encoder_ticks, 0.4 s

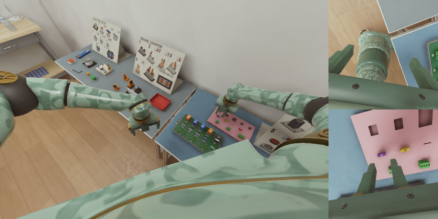R joints 30 64 -59 80 90 -71 90, 361 -478 64, 0 0 -100, -84 -55 0, 29. L joints 86 4 -121 95 -118 70 -105, 348 -8 157, 0 0 -100, 0 -100 0, 110. Torso joints 554. Base. Camera 86 -22 699, 54 -17 -83, -30 -96 0
2388,2776,1372,2955,3072,1235,3077,29,3027,2097,675,3127,708,2847,852,110,554,0,0,2048

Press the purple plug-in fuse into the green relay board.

2391,2741,1374,2886,3060,1252,3038,29,3027,2097,675,3126,709,2847,850,110,554,0,0,2048
